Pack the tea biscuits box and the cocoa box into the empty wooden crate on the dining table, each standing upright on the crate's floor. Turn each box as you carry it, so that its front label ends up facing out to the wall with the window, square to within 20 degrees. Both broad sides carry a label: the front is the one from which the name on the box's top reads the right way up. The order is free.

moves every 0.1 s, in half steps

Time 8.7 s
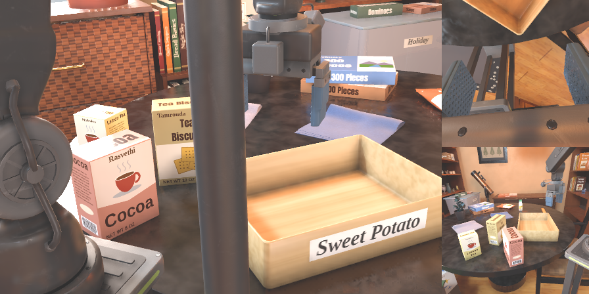C523 R516553403500600500591500459094

hold
R499500504502498498500
R496500509504494499500
R492500523511484496500
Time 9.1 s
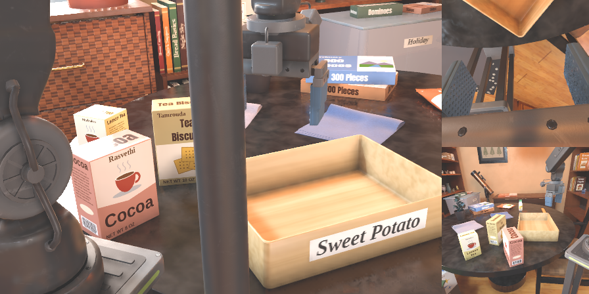C523 R516553405501600502593500462094

R484500540520472494500
R476498561530460491500
R467498577538454493500
R461498588542448496500
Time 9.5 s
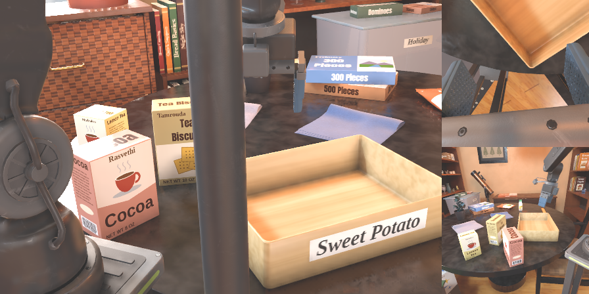C523 R510553418502597525600501491094

R458498594543446498500
R458496596544446502500
R456494593543446508500
R460498582541450512500
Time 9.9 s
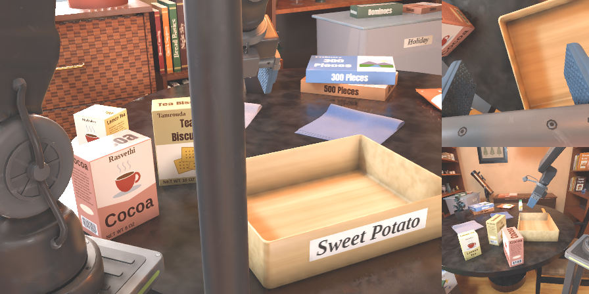C523 R501552437484585550596500529094

R465506565534458513500
R477512547524468511500
R487514528515480507500
R493512513509490504500
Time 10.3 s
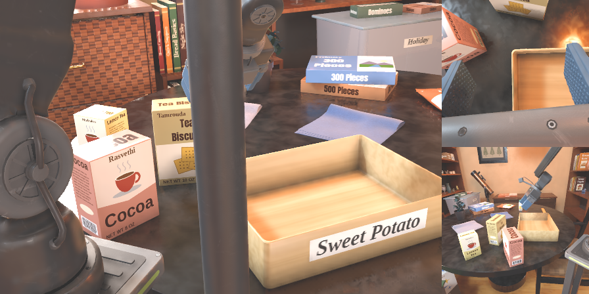C523 R496555446469575558588500548094

hold
hold
hold
R497502504496496499500
R495502507494490497500
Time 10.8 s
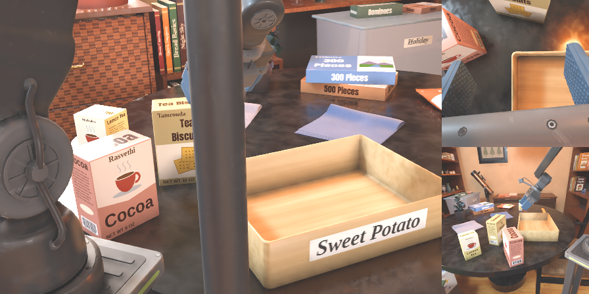C523 R496555446467575558587500549094

R488502518489478494500
R482502529484468489500
R475504544479456482500
R472504554476448477500
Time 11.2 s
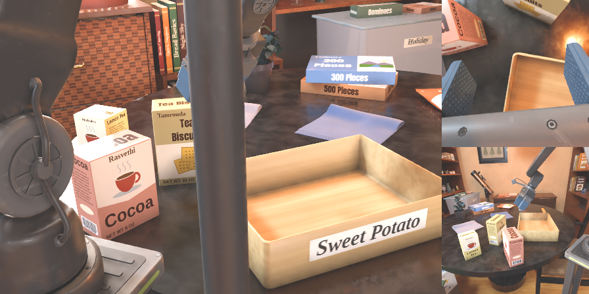C523 R493556452463583542574499567094

R470504560477444473500
R470502563479444472500
R471502566484444468500
R471504568486444467500
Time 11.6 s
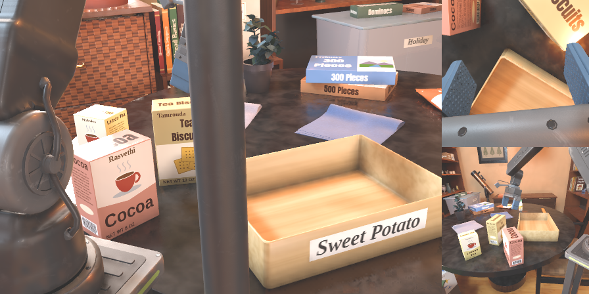C523 R487556465470595513541500591094

R473506566490444466500
R476512563494446466500
R482524554497452471500
R486536542499460475500
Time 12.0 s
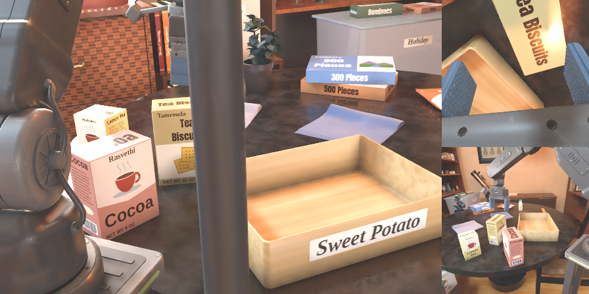C523 R481559478491600500503500600094

R491534527501472482500
R493522515502484490500
R497510506
hold
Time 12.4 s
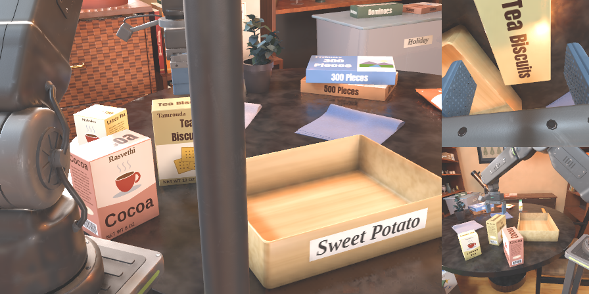C523 R480564481500600500489500599094

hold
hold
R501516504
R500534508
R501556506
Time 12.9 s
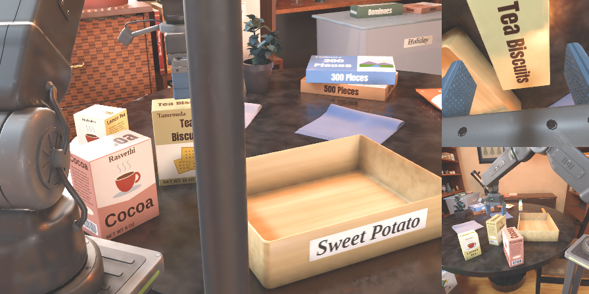C523 R480568482500600500489500599094

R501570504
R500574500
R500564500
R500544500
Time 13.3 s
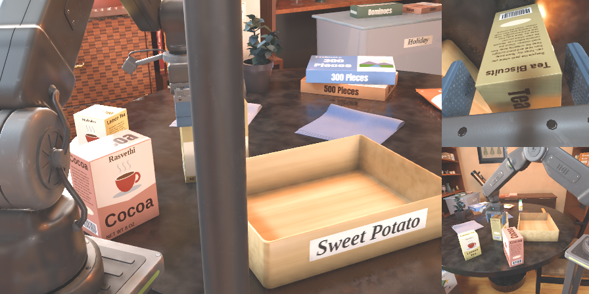C523 R480582483500600500489500599094

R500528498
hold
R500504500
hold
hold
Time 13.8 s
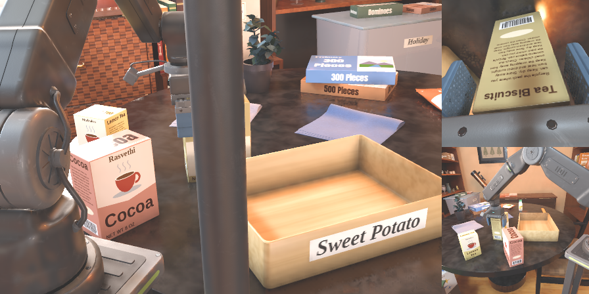C523 R480585483500600500489500599094

hold
R516498503500496500500
R535500507500494500500
R555500510
R561500511500498500500
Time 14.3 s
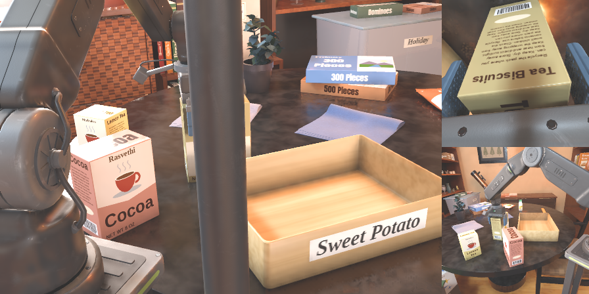C523 R487585484500600500487500599094

R549500509
R531502506
R514500503
hold
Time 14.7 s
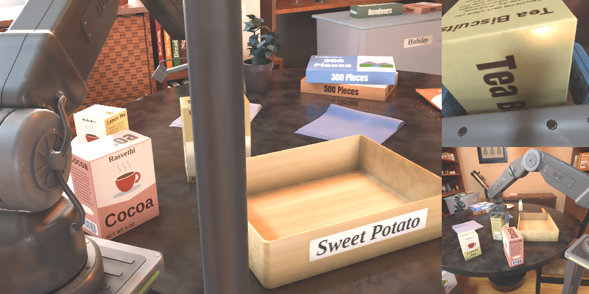C523 R494585485499600500486500599094

R500500500
hold
hold
R500500500500500498493
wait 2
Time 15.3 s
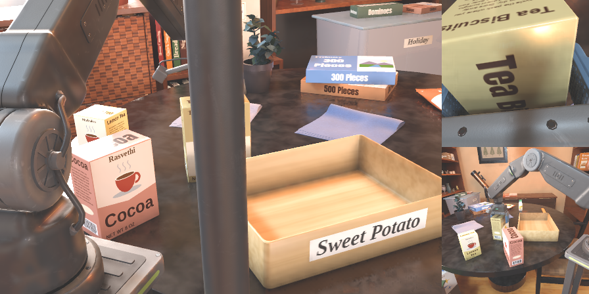C523 R494585485500600500486500599088

R500500500500500500493
hold
R500500500500500502493
hold
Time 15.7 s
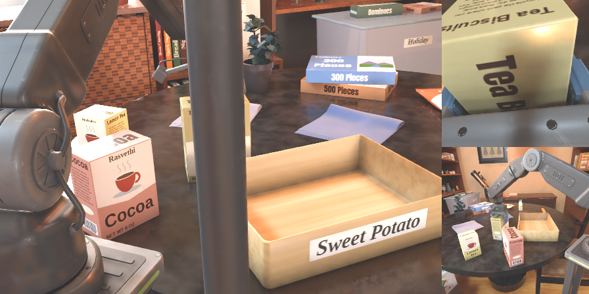C523 R494585485500600500486500599074

R500500500500500500493
hold
R500500500500500500493
hold
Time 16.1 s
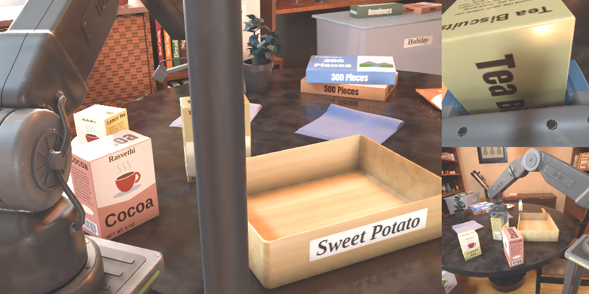C523 R494585485500600500486500599068

R500500500500500500493
R500494500500500500504
R500484500
R502458498500502500500
R505430497500508500500
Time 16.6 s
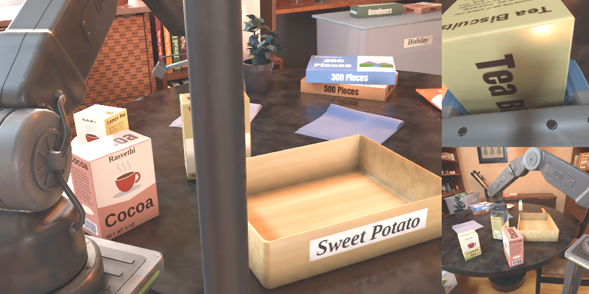C523 R494582485500600500487500599069

R514406492500520500500
R523398484500538500500
R535406476500554500500
R545424468500564500500
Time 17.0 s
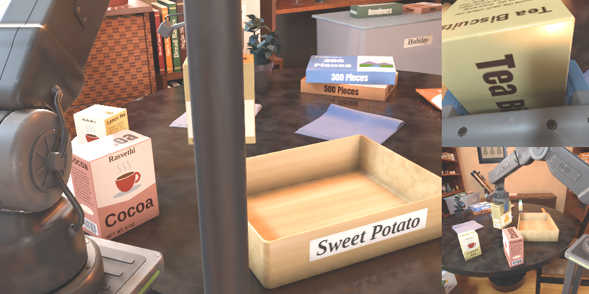C523 R499563482500600500512500599069

R552450463500570500500
R554474459500574500500
R554492459500574500500
R556496460500574500500
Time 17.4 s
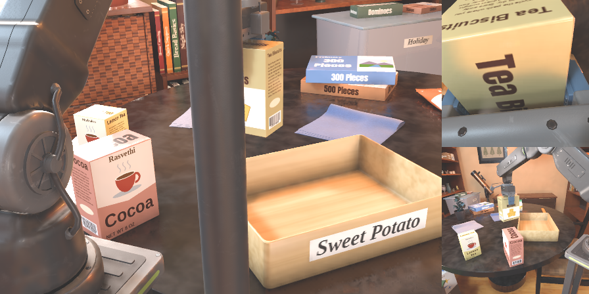C523 R510556474500600500560500580069

R556498460500574500500
R556498460500574500500
R554498459500574500500
R555498457498574500500
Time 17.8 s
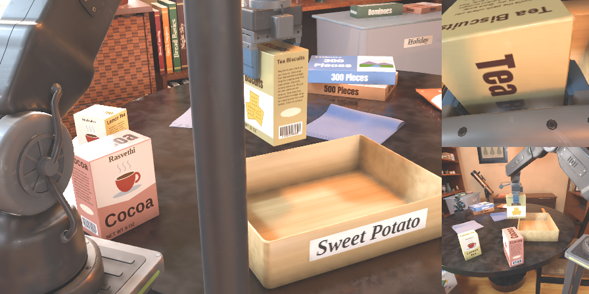C523 R522556466500600500593500538069

R556498460498574500500
R556498460500574500500
R556500460500574500500
R556498460500574500500
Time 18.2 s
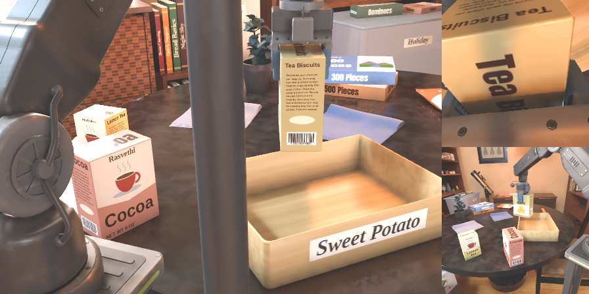C523 R533556457500600500599500485069

R556498460500574500500
R554498459500574500500
R554500459498574500500
R554498461498574500500
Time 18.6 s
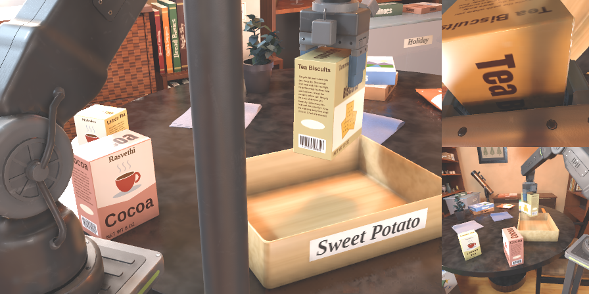C523 R545556449500600500577500436069

R549500465500568498500
R540508471500560500500
R528514479500546500500
R517516487500530500500
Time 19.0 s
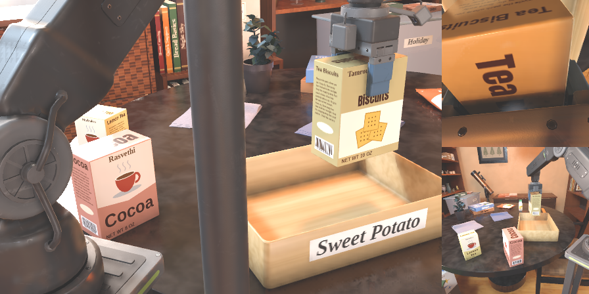C523 R554558443500600500543500410069

R507514493500516500500
hold
R500500500
hold
hold
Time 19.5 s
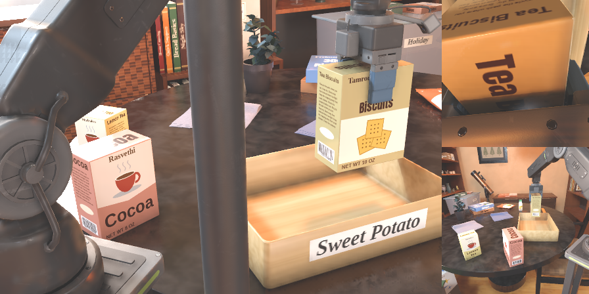C523 R555560442500600500536500407069

R500512500
R500530500
R500554500
R500568500
